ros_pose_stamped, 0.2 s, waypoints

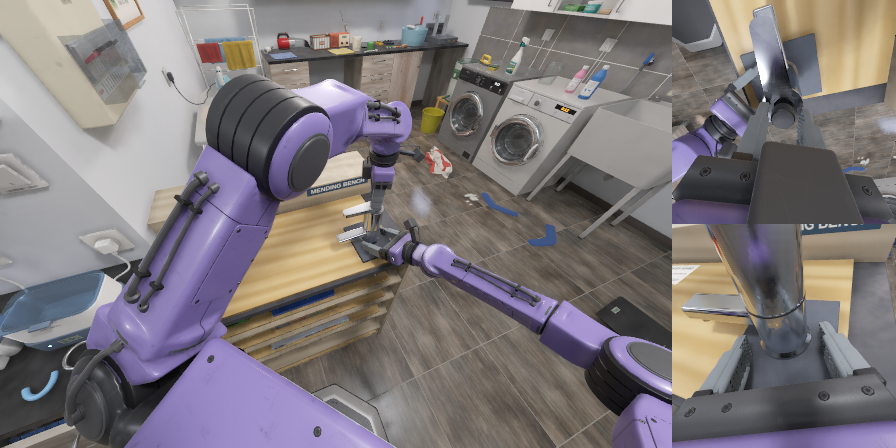R 580 117 41, 33 86 -39, 94 -35 0, 78. L 590 139 195, 0 0 -100, 92 39 0, 35. Base. Head 26 48. Camera 116 33 613, 60 29 -74, 44 -90 0
right_pose: {position: {x: 0.5803, y: 0.1168, z: 0.0412}, orientation: {x: -0.686, y: -0.474, z: -0.454, w: 0.313}}
right_gripper: {position: 0.0780}
left_pose: {position: {x: 0.5901, y: 0.1393, z: 0.1952}, orientation: {x: 0.552, y: 0.834, z: 0.002, w: 0.001}}
left_gripper: {position: 0.0352}
base: {forward: 0.0000, left: 0.0000, turn_left: 0.000}
head: {pan: 0.452, tilt: 0.838}

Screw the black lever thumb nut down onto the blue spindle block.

right_pose: {position: {x: 0.5808, y: 0.1163, z: 0.0244}, orientation: {x: -0.693, y: -0.481, z: -0.442, w: 0.305}}
left_pose: {position: {x: 0.5934, y: 0.1398, z: 0.1931}, orientation: {x: 0.698, y: 0.717, z: -0.002, w: -0.001}}
left_gripper: {position: 0.0202}
base: {forward: 0.0002, left: 0.0000, turn_left: 0.000}
